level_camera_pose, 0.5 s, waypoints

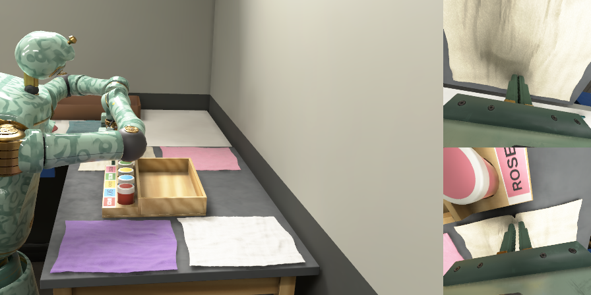R -308 571 1603, 1 100 0, -98 1 -19, 8. L -341 568 1789, 0 100 0, -98 0 -18, 2. Base. Camera 585, 2 29 96, 100 -6 0
R423643651501600500402501481008 L415642697500600500402500482002 B500500500

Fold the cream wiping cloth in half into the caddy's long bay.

L415641697500600500402500482071
